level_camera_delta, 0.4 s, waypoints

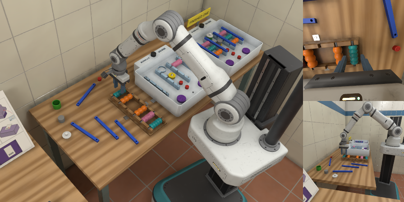R -91 1189 1128, 0 100 -1, -70 0 72, 44. Base. Camera 1255, 5 75 66, 100 -7 0

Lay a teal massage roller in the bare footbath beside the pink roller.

R499531500500501500500 B500500500
